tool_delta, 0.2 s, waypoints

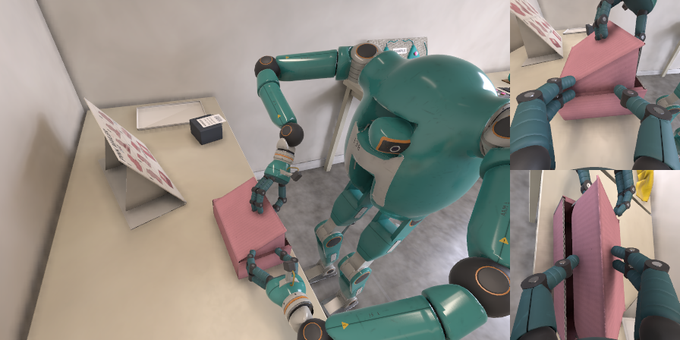R 57 582 492, -30 67 -68, -71 -63 -30, 47, tips 0 -32 145, 12 31 146, -12 34 147. L 56 608 361, -35 28 89, 94 13 32, 56, tips 0 37 145, 12 -36 146, -12 -37 147. Base. Camera 699, 3 66 75, 100 -4 0

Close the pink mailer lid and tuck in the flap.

R493490498522498513486t500501500i500500500m500495499 L490502503500498501505t500504501i500498500m500500500 B500500500
